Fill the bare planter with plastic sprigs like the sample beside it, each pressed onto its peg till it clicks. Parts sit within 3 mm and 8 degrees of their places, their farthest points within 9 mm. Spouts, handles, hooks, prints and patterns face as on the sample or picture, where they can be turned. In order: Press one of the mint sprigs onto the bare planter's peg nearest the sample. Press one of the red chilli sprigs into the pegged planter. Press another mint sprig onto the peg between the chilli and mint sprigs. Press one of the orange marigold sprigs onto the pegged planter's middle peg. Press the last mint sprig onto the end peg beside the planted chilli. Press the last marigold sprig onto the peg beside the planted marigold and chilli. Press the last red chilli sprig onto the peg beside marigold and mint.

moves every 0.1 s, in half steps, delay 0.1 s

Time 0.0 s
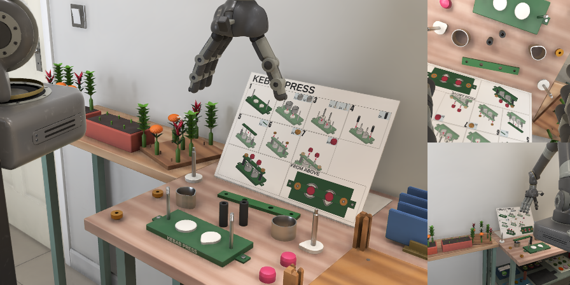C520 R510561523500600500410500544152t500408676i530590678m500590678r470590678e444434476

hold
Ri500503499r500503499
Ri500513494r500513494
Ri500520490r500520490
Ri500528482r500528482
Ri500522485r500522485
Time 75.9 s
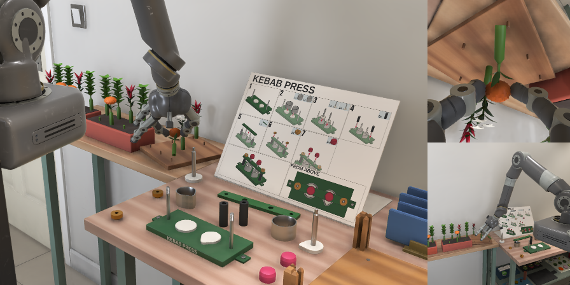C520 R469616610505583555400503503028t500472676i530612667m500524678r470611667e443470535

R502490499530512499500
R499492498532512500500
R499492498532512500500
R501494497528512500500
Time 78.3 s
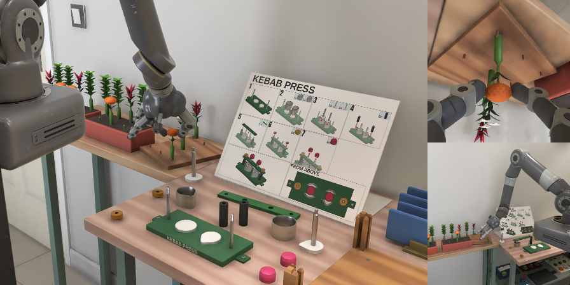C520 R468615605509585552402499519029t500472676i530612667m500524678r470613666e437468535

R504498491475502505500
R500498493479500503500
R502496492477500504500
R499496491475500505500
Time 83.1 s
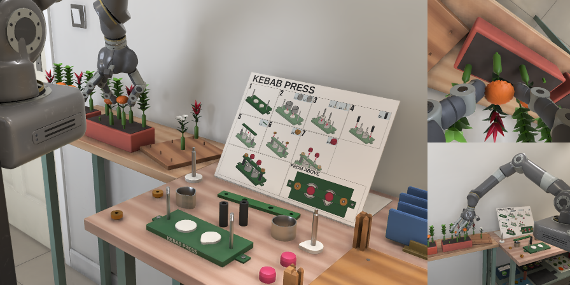C520 R429599635501595530402495519031t500472676i530612667m500527678r470613666e447475536

R501488506
hold
hold
hold
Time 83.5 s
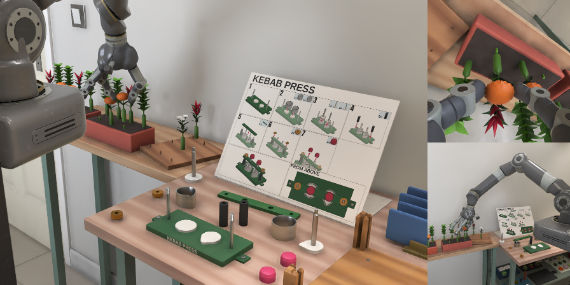C520 R429598635501595530402495519031t500472676i530612667m500527678r470613666e447474536

R499502498
R499506498
R499508498
R501506497e504504500
R501508497e504504500
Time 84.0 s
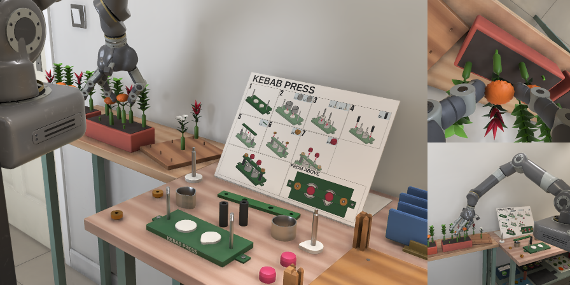C520 R429599635501595530402495519031t500472676i530612667m500527678r470613666e446474536

R499510498e501506502
R500512500e500508504
R500512500e500506504
R500508500e499504503
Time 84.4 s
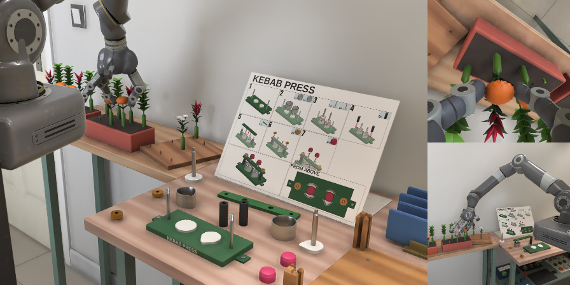C520 R429601635501595530402495519031t500472676i530612667m500527678r470613666e447476537

hold
hold
hold
R500504500t500506498i500501499m500489497
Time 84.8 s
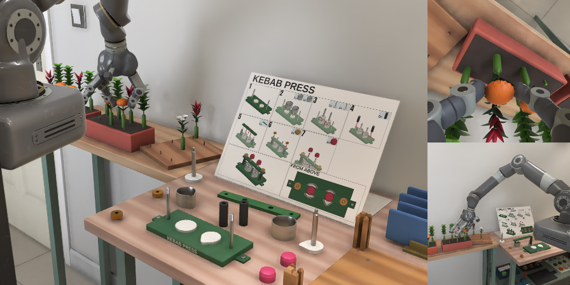C520 R429602635501595530402495519031t500472676i530612667m500527678r470613666e447476537

R500510500t500510497i500497502m500483495r500496503
R500512500t500512496i500492505m500480494r500493505
R500512500r500492505
R502516499t500512496i500492505r500493504
